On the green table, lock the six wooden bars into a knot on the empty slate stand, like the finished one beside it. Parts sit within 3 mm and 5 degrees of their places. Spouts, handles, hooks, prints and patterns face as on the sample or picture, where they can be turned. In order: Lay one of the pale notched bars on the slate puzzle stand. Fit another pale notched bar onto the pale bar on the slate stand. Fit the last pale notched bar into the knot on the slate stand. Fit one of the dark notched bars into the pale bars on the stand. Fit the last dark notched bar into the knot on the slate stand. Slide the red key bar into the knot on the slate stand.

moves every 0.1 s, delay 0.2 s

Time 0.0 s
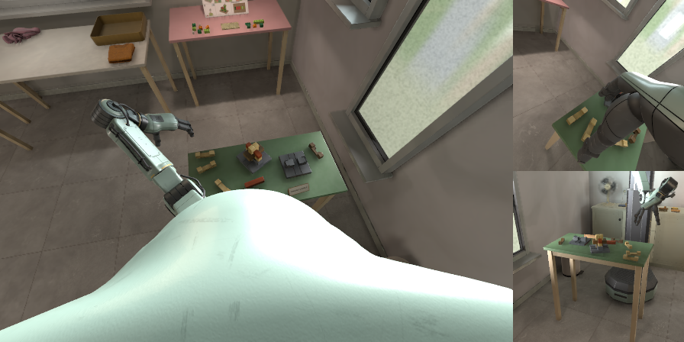C563 R409662376496600507583500556115t519487648i527625649m505626650r484626645e446636295 E494562

hold
E501490
E503466
E505438
E507421
E507426
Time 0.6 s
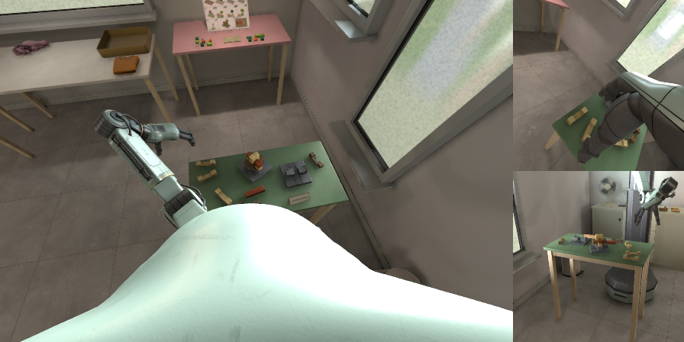C556 R410664375496600507584500555115t519487648i527625649m505626650r484626645e446638294 E495555

E505450
hold
hold
hold
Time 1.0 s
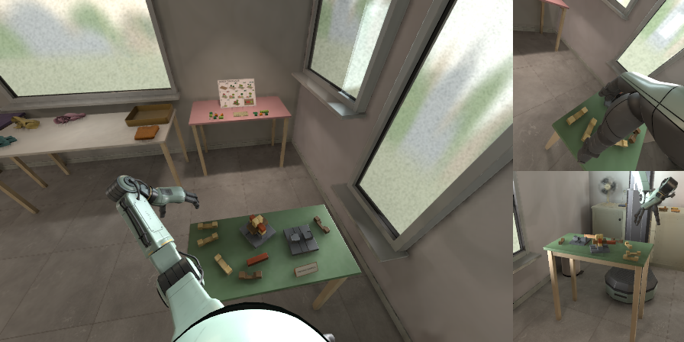C541 R414670375496600507585500553115t519487648i527625649m505626650r484626645e448643293 E496540

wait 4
Ri499500500m500492500r500498500
Ri496500500m500469494r500477500
Ri494500499m501441472r501439484
Ri494500499m502440447r502428448
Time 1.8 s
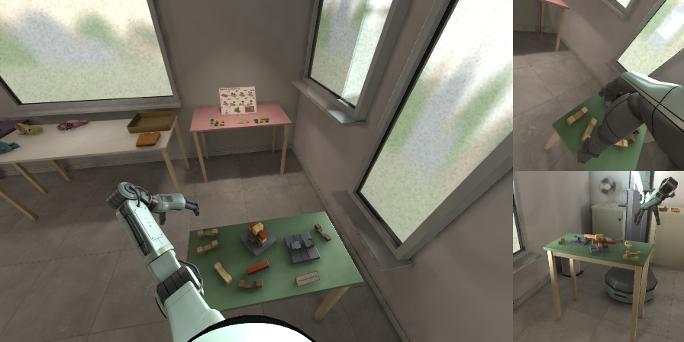C540 R414670375496600507585500553115t519487648i527625649m505620650r484624646e448643293 E496540

Rm502464454r502454439
Rr502486455
Rm501497492r501498486
Rm501499494r501500495
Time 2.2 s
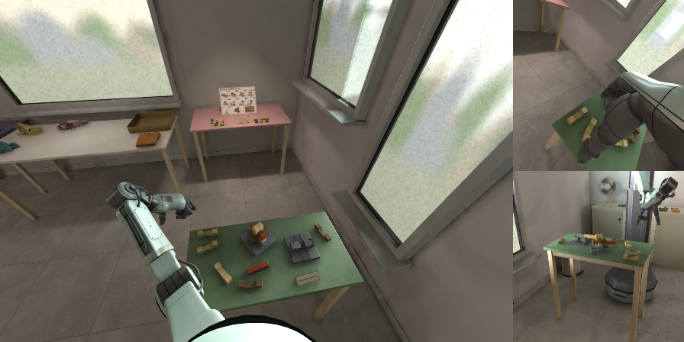C540 R414670375496600507585500553083t519487647i520625648m507554598r486548589e448643293 E496540

hold
Rr500501498
hold
Rt500501500i500496501
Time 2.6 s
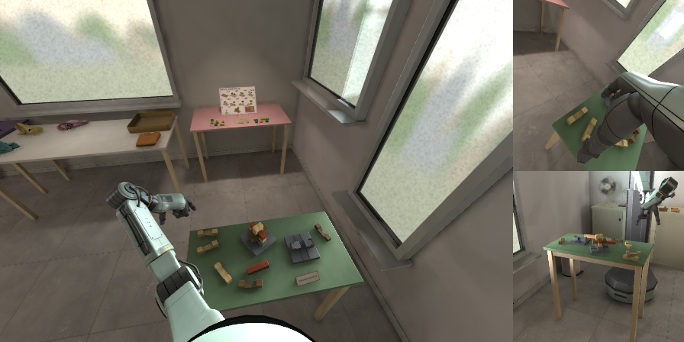C540 R414670375496600507585500553083t519487647i520625648m508552590r487548580e448643293 E496540

R502503501500498501500t500504501i500489502
R505506502500495502500t500507501i500487501
R510511503500491503500t500509501i500488501
R513515505500487505500t500510500i500490500
R516519505500485506500t500510500i500490500
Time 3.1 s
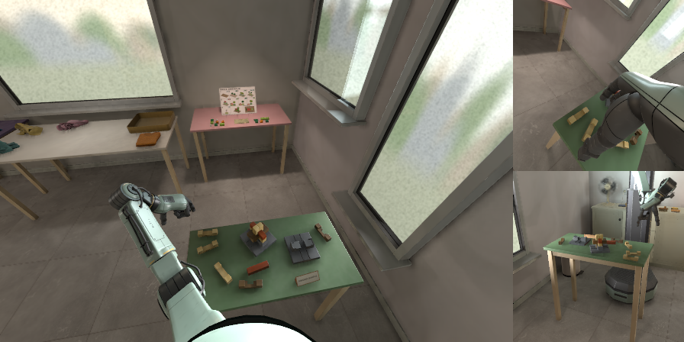C540 R416672376494600506582502557070t520493649i520612650m508552590r487548580e452647291 E496540

R517520505500483506500t500510500i500489500
R518520505501483507500t500511500i500489500
R518520504501483507500t500511500i500489500
R519521503501482507500t500511500i500489500
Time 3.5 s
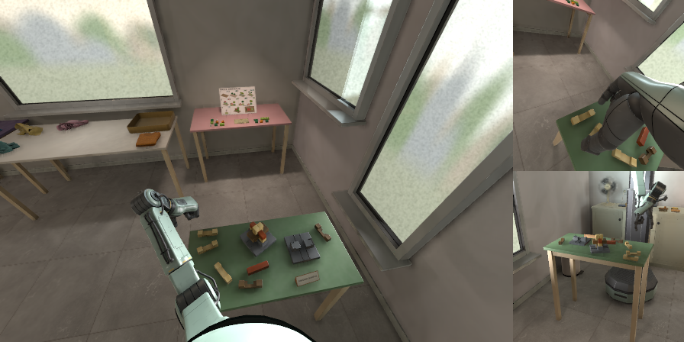C540 R423681378482598503563509577048t520507649i520597650m508552590r487548580e464656286 E496540

R519521503501483507500t500511500i500495500
R519520503501483507500t500510500i500496500
R519520502502483507500t500502499i500495499m500500499r500500499
R519521501502483507500t500498500i499500500r500500499
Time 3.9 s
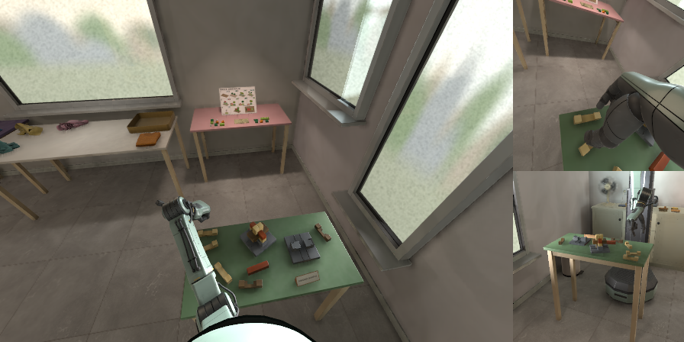C540 R430689379473596498542513590031t520520649i520588650m508552590r487548580e476663280 E496540

R519522500502483507500t500501500i499500500r499500500
R519522500503483507500t500504500r500500501
R519522500503483507500t500502500i500499500
R518522499503483507500t501512498i502488498m500500498r500500498
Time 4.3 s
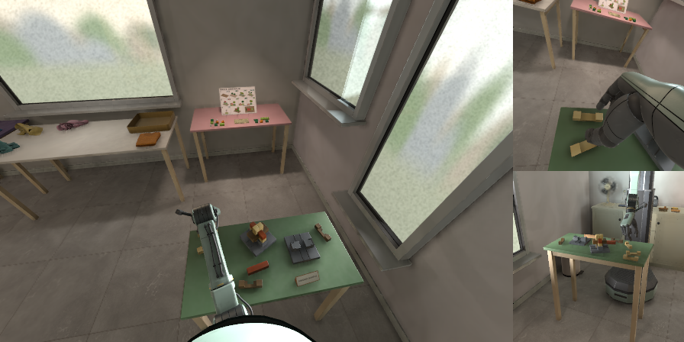C540 R438700379464593492512513598028t520523649i519586650m508552589r486548580e486667274 E496540

R518522498503483507500t500502500i500501500m500501501r500500499
R517522497503484507500i499503500
R516521497504484508500i499506501r500500501
R514521496504484507500
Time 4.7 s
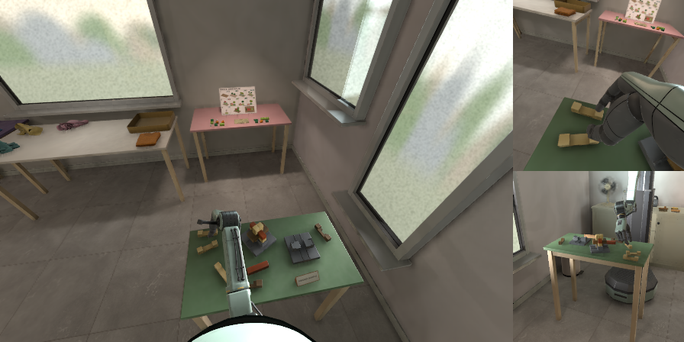C540 R445708378458590487488509599020t520528648i520583649m508552589r486548579e492668272 E496540

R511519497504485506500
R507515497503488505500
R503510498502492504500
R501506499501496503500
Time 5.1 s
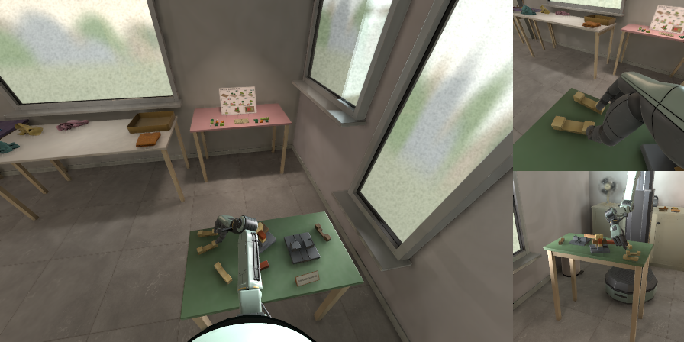C540 R450717377452586481465501594025t520526648i520586650m508553590r486548580e496667275 E496540

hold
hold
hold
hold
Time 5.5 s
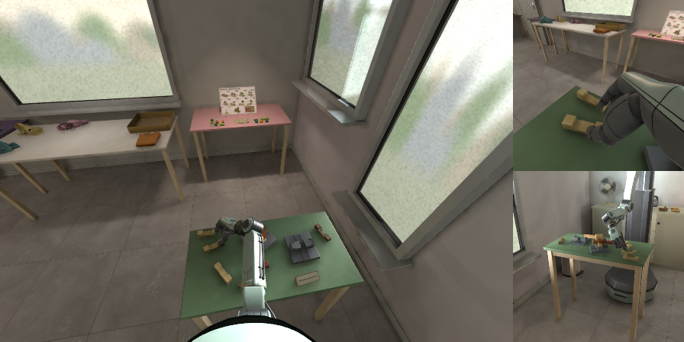C540 R451719376450584480460498592025t520526648i520586650m508553590r486548580e497667276 E496540

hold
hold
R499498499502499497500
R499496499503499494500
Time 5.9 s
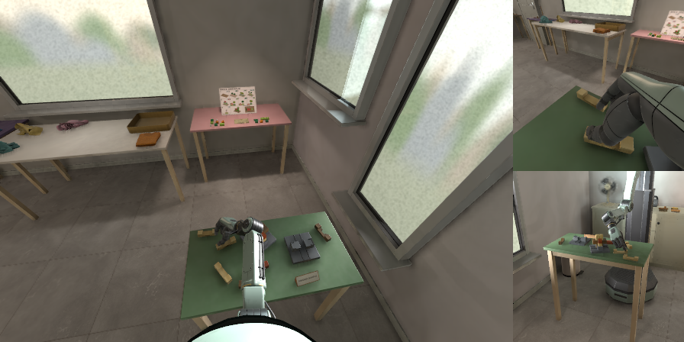C540 R451719376450585480460498592025t520526648i520586650m508553590r486548580e497667276 E496540

R498495498504500491500
R498494497505500488500
R497493497506499486500
R497493497507500485500
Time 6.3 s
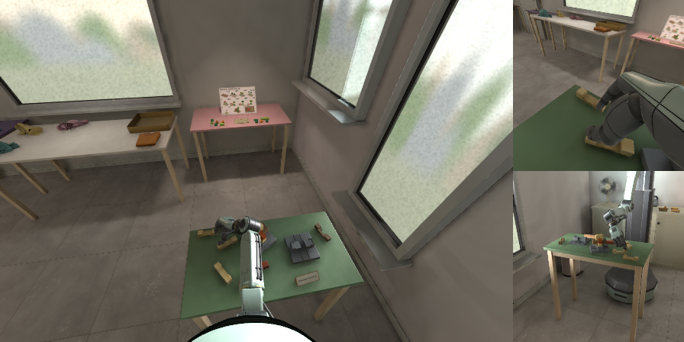C540 R451717376460590484459498591025t520526648i520586650m508553590r486548580e495668272 E496540

R497495496507500484500
R497496496507500484500
R497497496508500484500
R497499495508499485500
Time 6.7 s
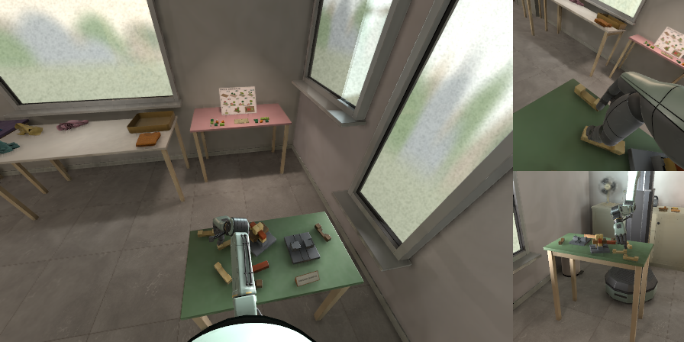C540 R450715375482598494459498591025t520526648i520586650m508553590r486548580e492669268 E496540

R497500495508499485500
R497501495508500485500
R497501494508500485500
R498501494508500484500
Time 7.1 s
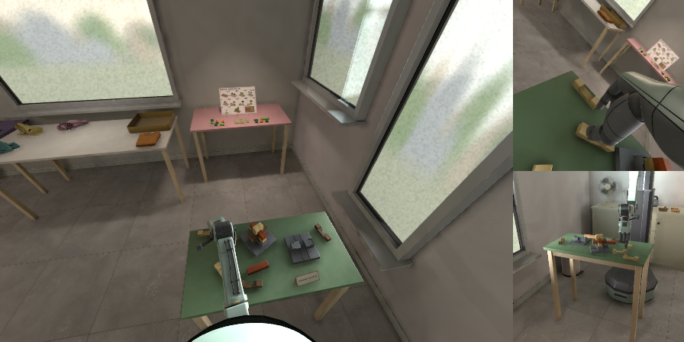C540 R450715373509599507458497591025t520526648i520586650m508553590r486548580e490670263 E496540

R498502494509500485500
R498504494509499485500
R499505495508499486500
R499505496507499488500
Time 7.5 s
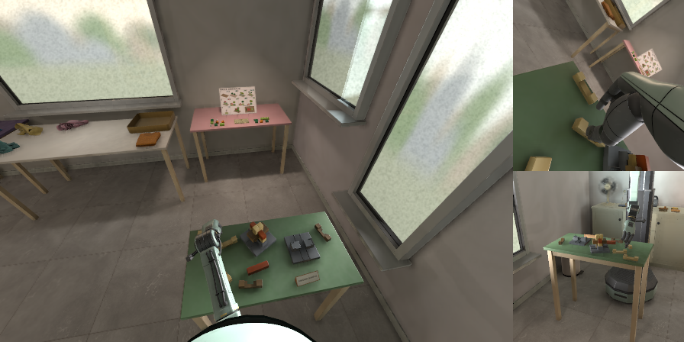C540 R450715371531593520456495590025t520526648i520586650m508553590r486548580e488671258 E496540

R499506496505499491500
R499505498504500493500
R500503499502500496500
hold
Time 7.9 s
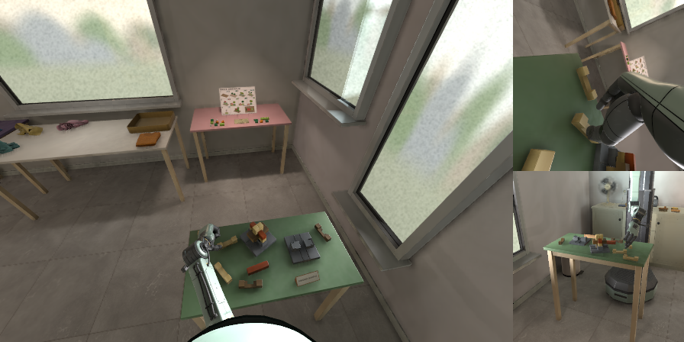C540 R451717370545585528455494589025t520526648i520586650m508553590r486548580e488671256 E496540

R500500500
hold
R500501500
R502507500
R504513500
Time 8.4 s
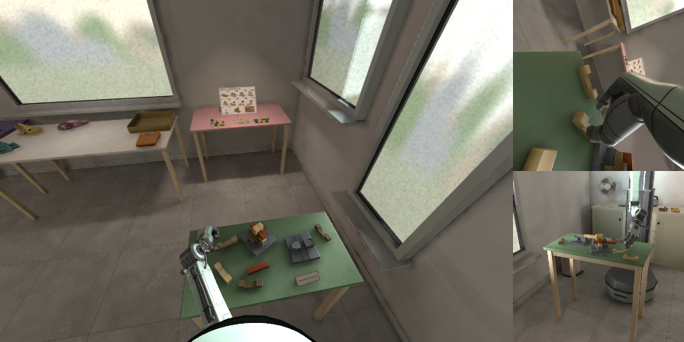C540 R450718370545585528455494589025t520526648i520586650m508553590r486548580e488671256 E496540

R503515500
R501514500
R500513500
R500512500
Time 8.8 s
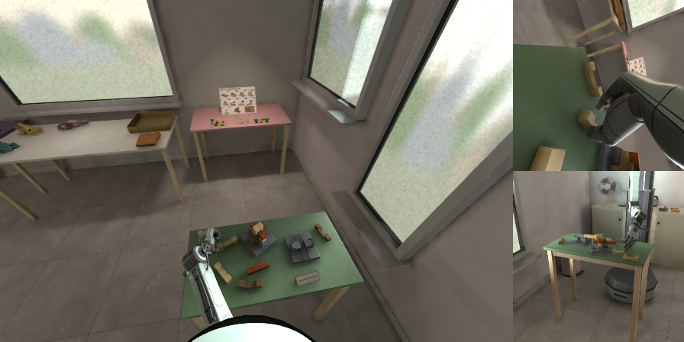C540 R452724370545585528455495589025t520526648i520586650m508553590r486548580e488672255 E496540

R499507500
hold
R500500500
hold
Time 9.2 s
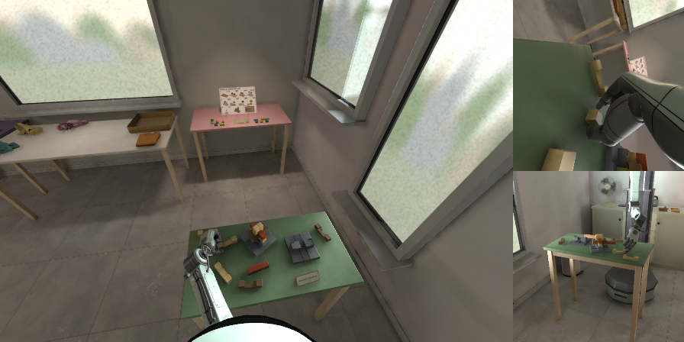C540 R451727370545585528455494589025t520526648i520586650m508553590r486548580e488672255 E496540

Rt500502500i500498500
Rt500505500i501495500
Ri500495500
Rt499504500i500495500
Rt499503500i500495500
Rt500503500i501495500
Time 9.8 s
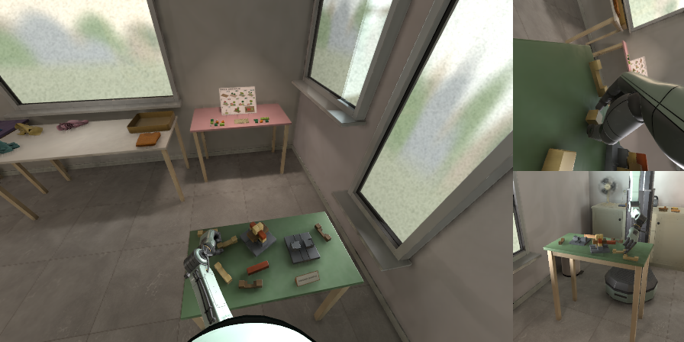C540 R451727370545585528455495589018t520530648i520582650m508553590r486548580e488672255 E496540

Rt500504500i500495500
Rt500504500i500495500
Rt500504500i500495500
Rt501505499i501494498m500499499r500500499
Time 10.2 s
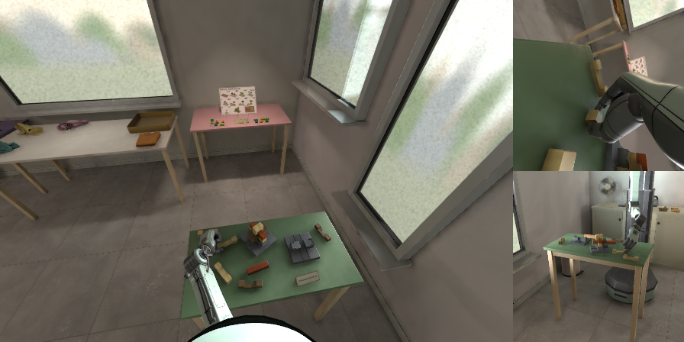C540 R451727370545585528455495589012t519534649i521576650m508553590r486548580e488672255 E496540

Rt501512497i502487496m500499496r500500497
Rt502519494i503482493r500500496
Ri503483494m500500496
Rt502519495i503481494m500500496r500500497
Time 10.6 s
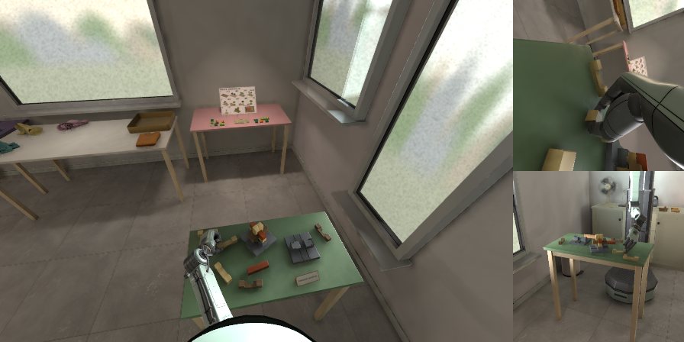C540 R451727370545585528455495589009t519535649i521574650m508552587r486548578e488672255 E496540

Rm500500496r500500497
Rm500500496r500500497
Rm500500496r500501497
Rt502519494m499497498r500497498
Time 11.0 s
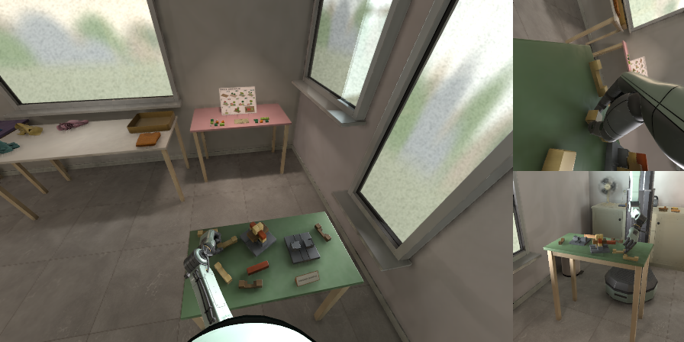C540 R451727370545585528455495589009t519535649i521574650m508552583r486549573e488672255 E496540

Rm499497498
Rm499497498
Rm499498497
hold
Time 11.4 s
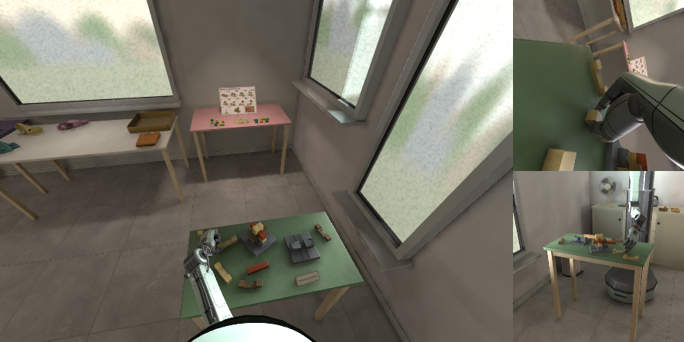C540 R451727370545585528455495589007t519535648i521574650m508549579r486546571e488672255 E496540

hold
hold
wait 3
R501492499
R502483498
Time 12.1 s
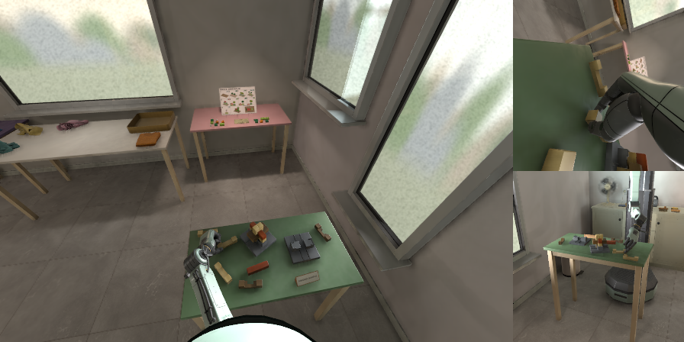C540 R451727370545585528455495589006t519535648i521574650m507548577r486546571e488672255 E496540

R507475493499500501500
R513471487498500501500
R519466482497500501500
R523463479497500501500
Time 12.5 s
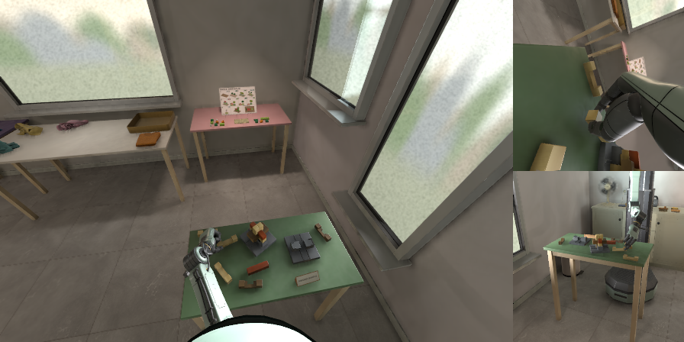C540 R454719367544585528455495589006t520535648i521574650m507548577r486546571e491672252 E496540

R528465479
R534469482
R540475486499502499500
R546481491
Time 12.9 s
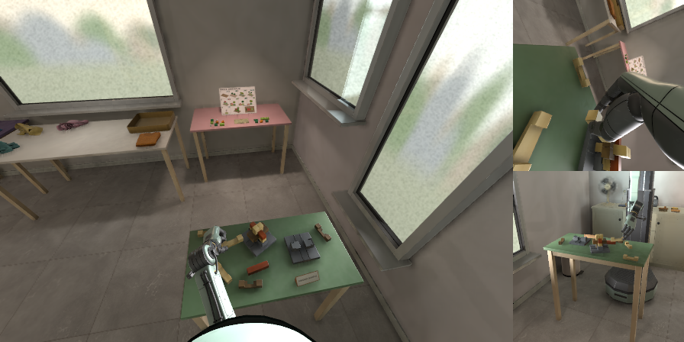C540 R466702358543587526454496589006t520535648i521574650m507548577r486546571e496673243 E496540

R549489496500503498500
R550496500501504498500
R547502504501503498500
R541506505502503498500
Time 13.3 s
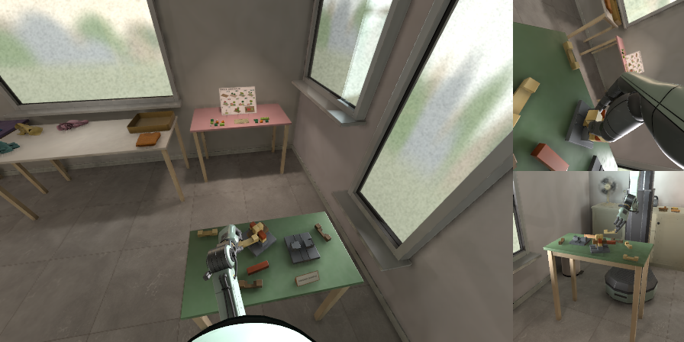C540 R487696355544586524458497590006t520536648i521574650m507548577r486546571e498673237 E496540

R532507505
R523506504
R512503502
hold
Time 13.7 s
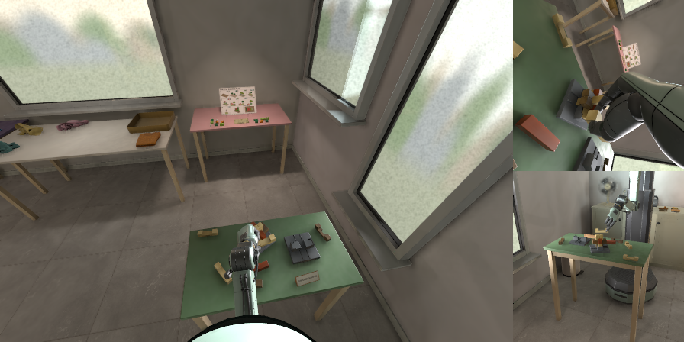C540 R501699357546585524460496591006t520536648i521574650m507548577r486546571e498673235 E496540

hold
hold
R500500500 B500500499
B501500491
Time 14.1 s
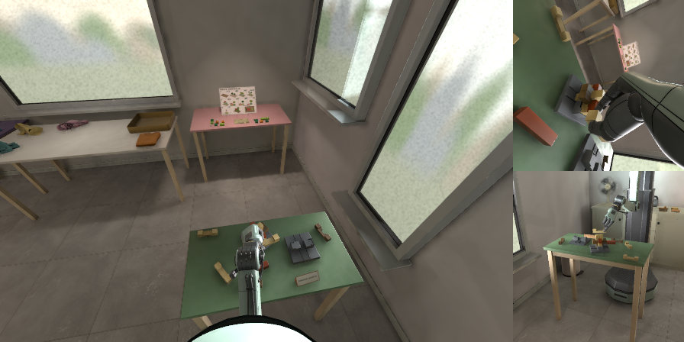C540 R503699357546585524460496591006t520536648i521574650m507548577r486546571e498673235 E496540

B504500477
R501500500 B506500462
R501501501500501500500 B507500453
R501500501 B507500452
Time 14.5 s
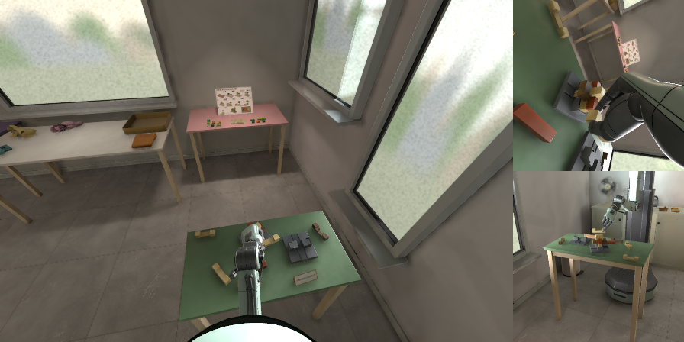C540 R503699357547585524460496591006t520536648i521574650m507548577r486546571e498673235 E496540

B507500457
B505500467
B503500482
R499500499
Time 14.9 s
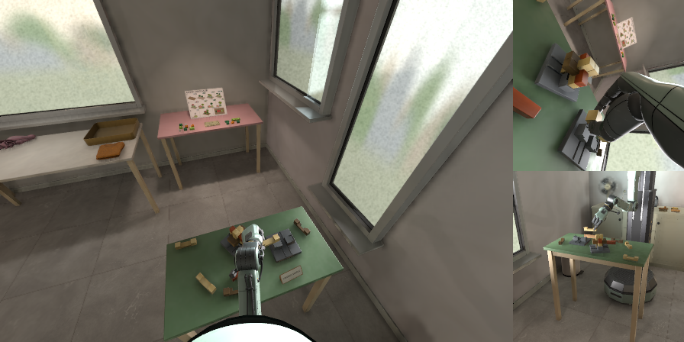C540 R503699357547585524461496592006t520536648i521574650m507548577r486546571e498673235 E496540

hold
hold
hold
hold
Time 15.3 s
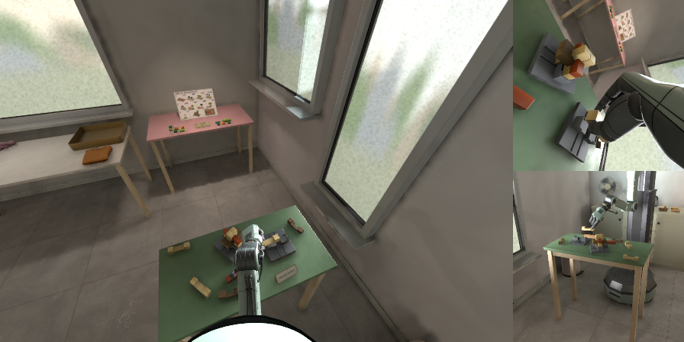C540 R503699357547585524461496592006t520536648i521574650m507548577r486546571e498673235 E496540

R507504506
R514509513501501500500
R521514519
R524517522501501499500
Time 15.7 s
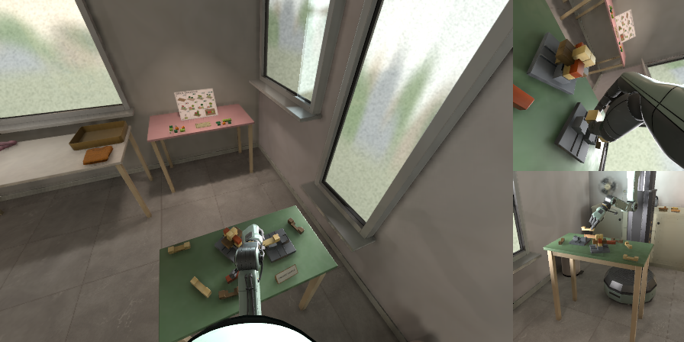C540 R505700359547585524461496592006t520536648i521574650m507548577r486546571e498673237 E496540

R523517520
R518516515
R510514508501500500500
R503513503
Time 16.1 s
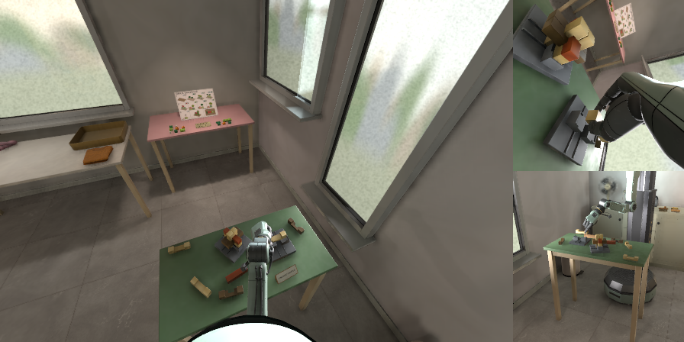C540 R515708367548585524462495592006t520536648i521574650m507548577r486546571e498673243 E496540

R500508500
hold
hold
hold
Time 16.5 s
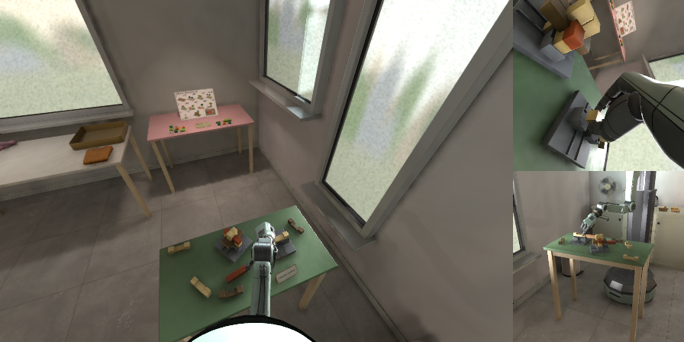C540 R516712369548584525462494592006t520536648i521574650m507548577r486546571e498673243 E496540

R499503499501500498500
R498506499501500497500
R498506499501500498500
R500505500
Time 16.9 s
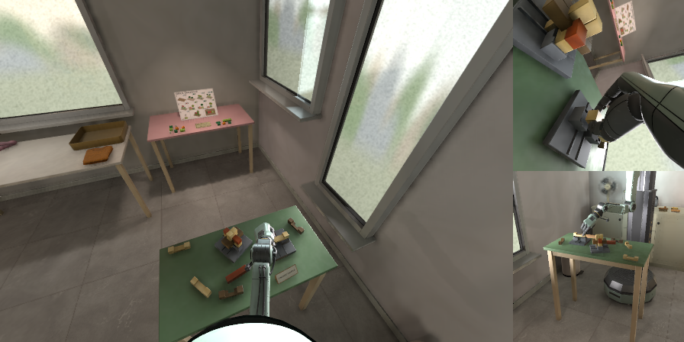C540 R516714369550583525462495592006t520536648i521574650m507548577r486546571e498673242 E496540

R500505500
R500504501
hold
hold
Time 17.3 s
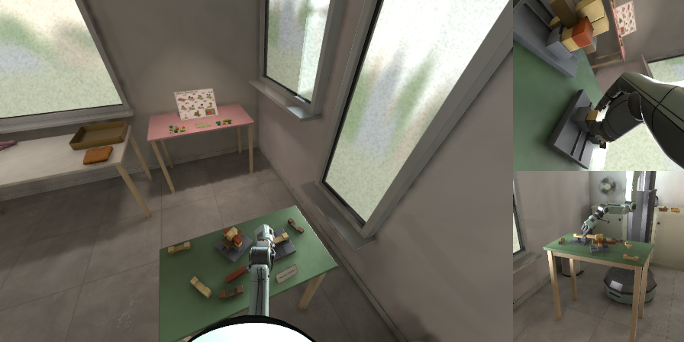C540 R516716369550583526462494592006t519535648i521574650m507548577r486546571e497673242 E496540

Rt501514496i502486496
Rt501505499i501495499
Rt500499500i500501500
hold
Rt500499500
Ri500500499
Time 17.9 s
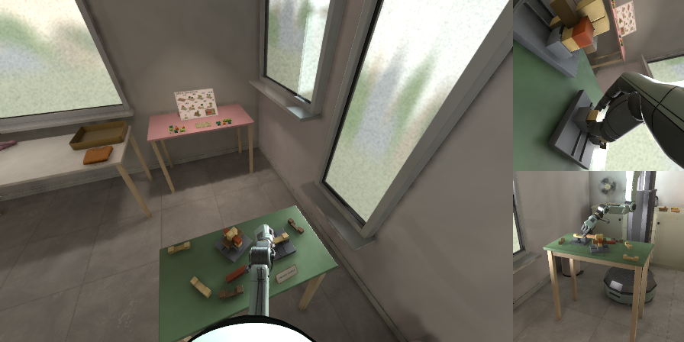C540 R516716369550583526462494592010t519533649i521576650m507548577r486546571e498673242 E496540

Rt500497500i499503500
Rt501493500i499508500m500501504r500501503
Rt500493500i499509500m501501504r500501505
Rt500497500i499505500m501503507r500501505
Rm501501507r500502505
Rt500501500m500501505r500502504
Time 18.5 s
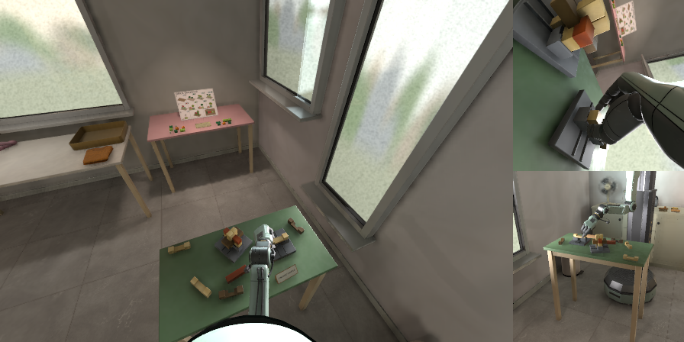C540 R516716369550583526462494592021t519527649i520585650m508549581r486546576e498673242 E496540

Rm500500503
Rm500501502
hold
Rm500501502
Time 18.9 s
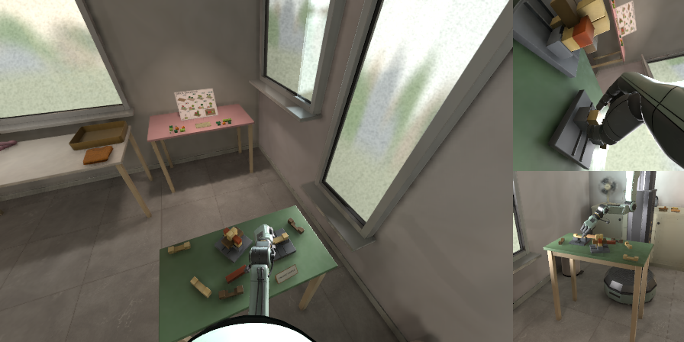C540 R516716369550583526462494592021t520528649i520585650m508551588r486548579e498673242 E496540

Rm500501502
R500499499t500499500i500501500
R499492499t500498500m500502501
R497484498
R494480498500500502500t500499500
R492480498499500504500
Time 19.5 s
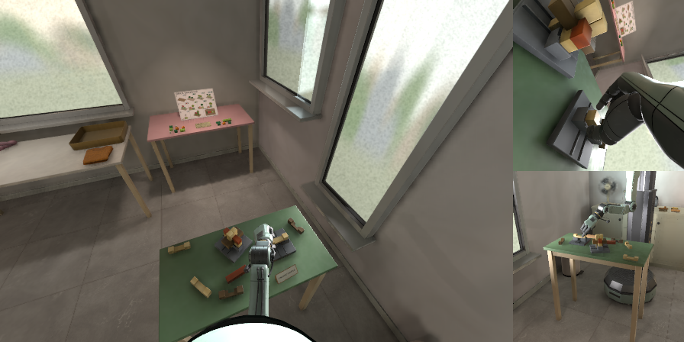C540 R515712368550583526462494592024t519526649i520586650m508552589r486548579e497673242 E496540

R485480499498500509500
R477480499498500513500
R470480499498500516500
R464480499497500518500
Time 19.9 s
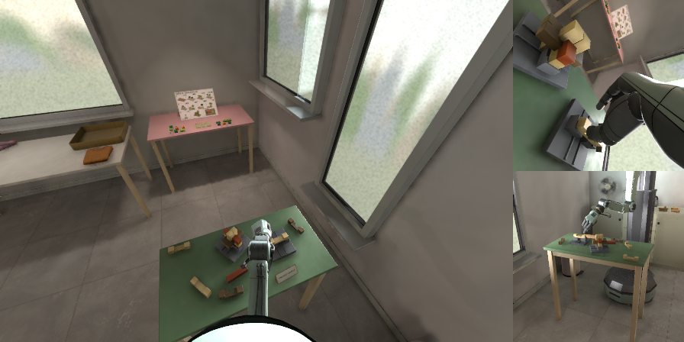C540 R508704368539589524463491592025t519526649i520586650m508553589r486548579e498673243 E496540

R460480499497499518500
R458481500497498518500
R457485499496498518500
R456488500495498518500
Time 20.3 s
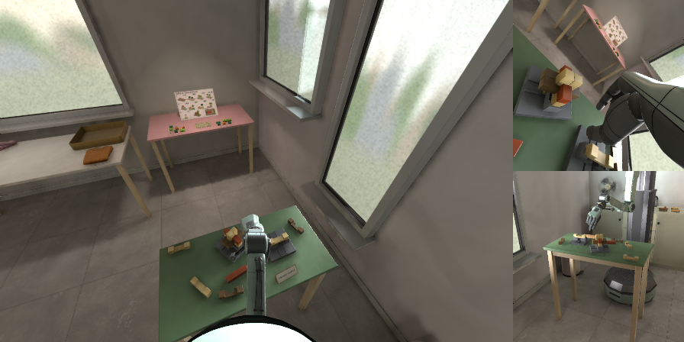C540 R490695367514597521465485592025t519526649i520586650m508553589r486548579e497673248 E496540

R454493501494498518500
R454499502494499518500
R454506504493499517500
R454512505492498517500
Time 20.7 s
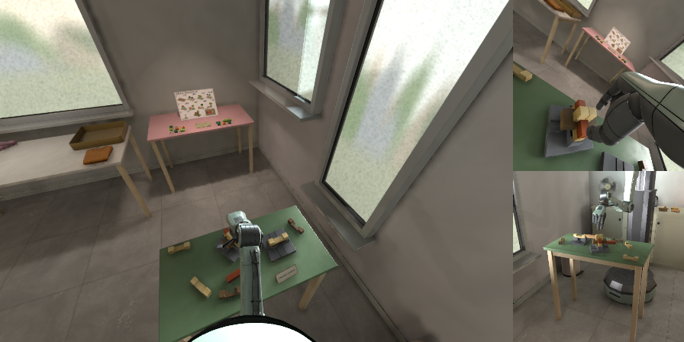C540 R466692367485598512467484593025t519526649i520586650m508553589r486548579e496672253 E496540

R455518507492498517500
R456523508492500516500
R457525509492500515500
R457526508492500514500
